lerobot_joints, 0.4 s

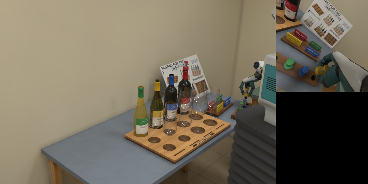R joints 33 30 67 45 -70 -32, 573 -437 112, 0 0 -100, 95 33 0, 24, tips 15 25 124, 25 64 125, 7 65 125, -10 41 57, -22 41 52. Torso joints 403. Base. Camera -849 1215 989, 80 -46 -39, -50 -87 0
{"j1.pos": 33.3, "j2.pos": 30.5, "j3.pos": 66.9, "j4.pos": 44.9, "j5.pos": -70.1, "j6.pos": -32.2, "grip.pos": 25, "thumb_x.pos": 15.1, "thumb_y.pos": 25.2, "thumb_z.pos": 123.8, "index_x.pos": 25.2, "index_y.pos": 63.7, "index_z.pos": 125.2, "middle_x.pos": 7.0, "middle_y.pos": 65.0, "middle_z.pos": 124.8, "ring_x.pos": -10.2, "ring_y.pos": 41.2, "ring_z.pos": 56.7, "little_x.pos": -21.5, "little_y.pos": 40.7, "little_z.pos": 52.0, "t1.pos": 402.9, "forward.pos": 0.0, "left.pos": 0.0, "turn_left.pos": 0.0}

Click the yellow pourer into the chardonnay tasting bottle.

{"j1.pos": 37.7, "j2.pos": 30.0, "j3.pos": 78.0, "j4.pos": 43.3, "j5.pos": -83.2, "j6.pos": -25.8, "grip.pos": 10, "thumb_x.pos": 20.1, "thumb_y.pos": 63.2, "thumb_z.pos": 107.8, "index_x.pos": 20.9, "index_y.pos": 43.3, "index_z.pos": 117.2, "middle_x.pos": 5.2, "middle_y.pos": 46.3, "middle_z.pos": 116.1, "ring_x.pos": -10.3, "ring_y.pos": 42.3, "ring_z.pos": 56.0, "little_x.pos": -21.1, "little_y.pos": 40.7, "little_z.pos": 52.0, "t1.pos": 402.9, "forward.pos": 0.0, "left.pos": 0.0, "turn_left.pos": 0.0}
